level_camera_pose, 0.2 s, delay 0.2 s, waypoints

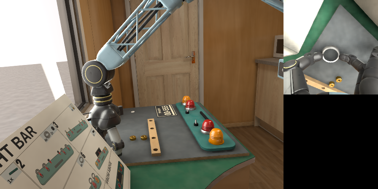R -141 357 608, 0 100 -1, -56 1 83, 47, tips 0 -35 159, 30 125 157, 0 35 162, -30 124 157. Base. Camera 381, -2 26 97, 100 9 0
R465589402500600499444501583047t500500500i500500500m500500500r500500500 B500500500

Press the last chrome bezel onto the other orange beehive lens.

R465589402500600499444500583032t500501502i500491508m500492496r500495504
